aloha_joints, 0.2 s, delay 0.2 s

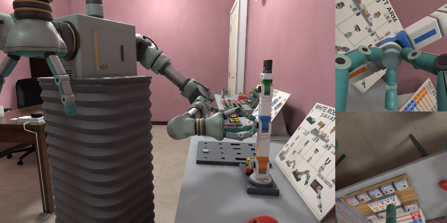R joints 101 80 -85 130 -123 126 126, 329 -381 349, 0 0 -100, 49 87 0, 142, tips 0 -82 147, 71 41 147, -71 41 147. L joints 50 22 -94 101 16 -143 -24, 572 158 224, 90 44 6, -5 -2 100, 28, tips 0 23 146, 19 -10 145, -18 -10 145. Torso joints 423. Base. Camera 763 -602 413, -56 81 -18, 82 57 -2
[0.874, 0.376, -1.646, 1.756, 0.278, -2.498, -0.417, 0.20, 0.000, 0.023, 0.146, 0.019, -0.010, 0.145, -0.018, -0.010, 0.145, 1.759, 1.397, -1.476, 2.261, -2.142, 2.201, 2.191, 1.00, 0.000, -0.082, 0.147, 0.071, 0.041, 0.147, -0.071, 0.041, 0.147, 0.423, 0.000, 0.000, 0.000]

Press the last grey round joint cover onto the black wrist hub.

[0.837, 0.394, -1.614, 1.822, 0.298, -2.529, -0.434, 0.27, 0.000, 0.026, 0.146, 0.023, -0.013, 0.146, -0.023, -0.013, 0.146, 1.759, 1.397, -1.476, 2.261, -2.142, 2.201, 2.192, 1.00, 0.000, -0.082, 0.147, 0.071, 0.041, 0.147, -0.071, 0.041, 0.147, 0.423, 0.000, 0.000, 0.000]
